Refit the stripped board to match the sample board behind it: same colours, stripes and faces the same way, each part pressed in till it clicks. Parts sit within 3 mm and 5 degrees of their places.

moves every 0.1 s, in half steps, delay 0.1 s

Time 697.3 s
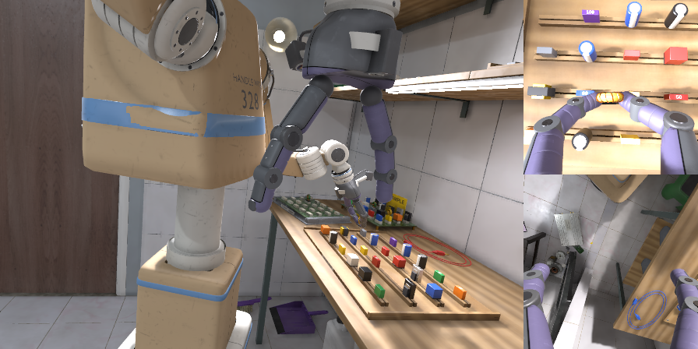C511 R521517322500600500586500551126t500426646i500574647e484441284 L586575489550586511523499403015t500516645i500484646e508541515

L478498617503492499500
L479500615503492499500
L478504617504492501500
L477506615504492501500
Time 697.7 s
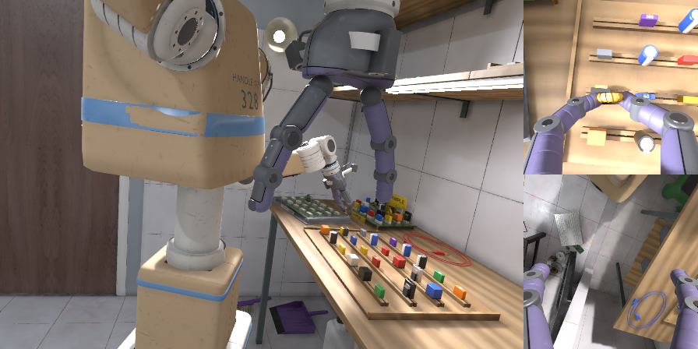C511 R521517322500600500586500551126t500426646i500574647e484441284 L582574513550586513527498404015t500516645i500484646e496548497

L475506614502492501500
L474508612502492501500
L476508610504492501500
L478508611501492503500
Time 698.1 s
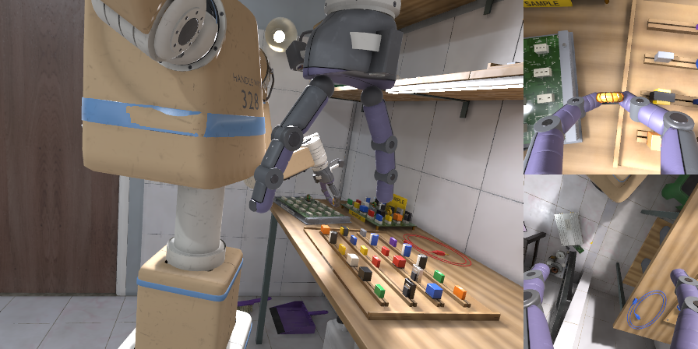C511 R521517322500600500586500551126t500426646i500574647e484441284 L577575537549586516532499405015t500516645i500484646e508547484

L478506611501494503500i500542473
L477506608500494500500
L478506607500494500500
L482504593502494501500
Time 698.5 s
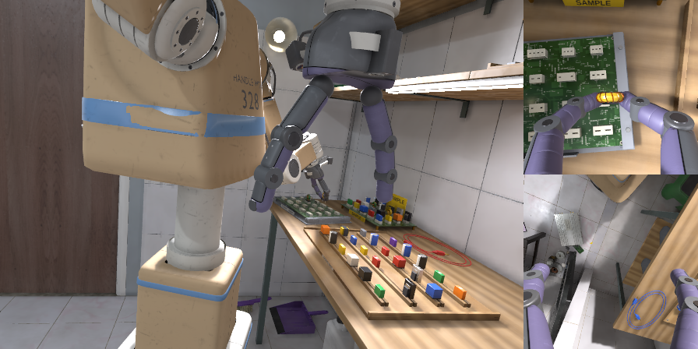C511 R521517322500600500586500551126t500426646i500574647e484441284 L572577560548586518536499407015t500516645i500484646e522542490

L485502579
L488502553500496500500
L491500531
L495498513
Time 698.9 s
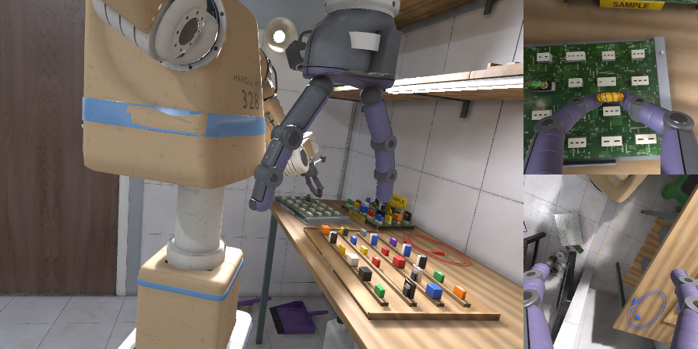C511 R521517322500600500586500551126t500426646i500574647e484441284 L569578575548586519539499408015t500516645i500484646e530537501

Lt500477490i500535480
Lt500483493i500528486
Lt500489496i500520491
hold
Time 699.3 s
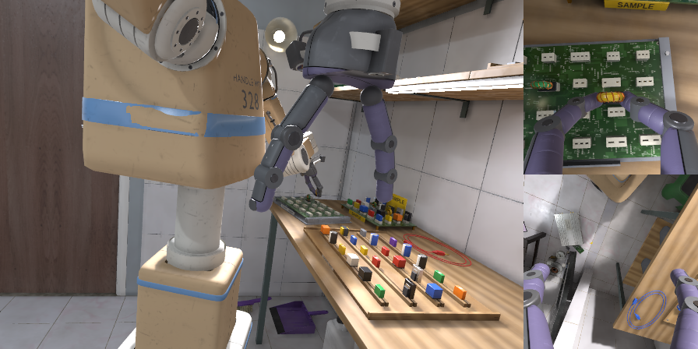C511 R521517322500600500586500551126t500426646i500574647e484441284 L569578576548586520539500408016t500517645i500484646e530536502

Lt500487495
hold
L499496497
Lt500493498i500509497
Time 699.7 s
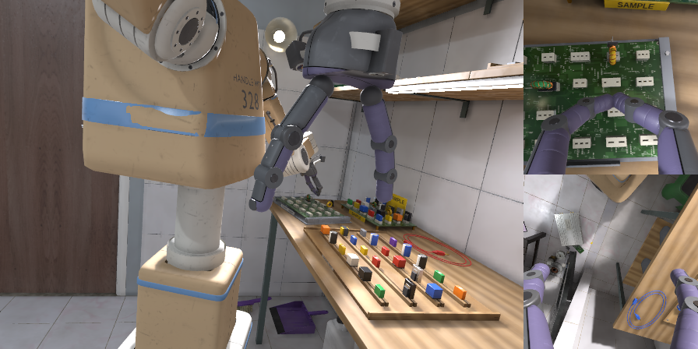C511 R521517322500600500586500551126t500426646i500574647e484441284 L569578576548586520539500408000t500509642i500497641e530536502

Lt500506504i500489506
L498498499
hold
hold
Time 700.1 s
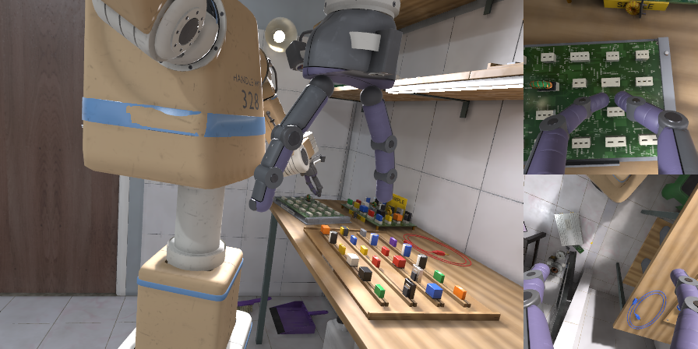C511 R521517322500600500586500551126t500426646i500574647e484441284 L569578576548586520539500408008t500513646i500489646e530536502

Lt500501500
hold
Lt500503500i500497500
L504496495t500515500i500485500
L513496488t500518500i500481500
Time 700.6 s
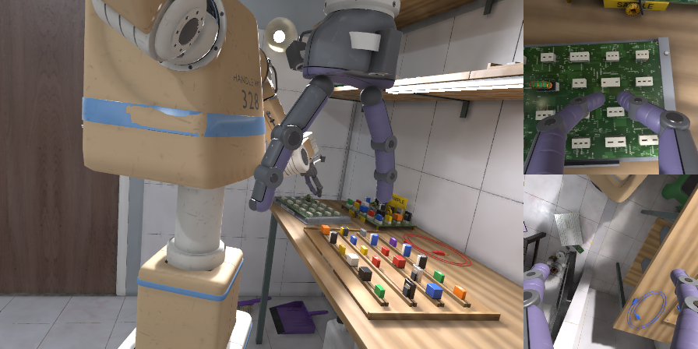C511 R521517322500600500586500551126t500426646i500574647e484441284 L569578576548586520539500408013t500515646i500486647e530536502

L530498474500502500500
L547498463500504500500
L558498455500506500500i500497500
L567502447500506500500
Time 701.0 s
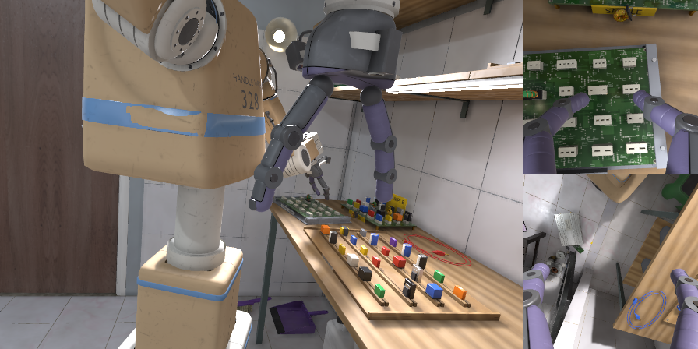C511 R521517322500600500586500551126t500426646i500574647e484441284 L575578571548586519538500407048t500533646i500468647e531536499

L561502451501506498500
L551502458501504498500
L533502471501504498500
L521500482
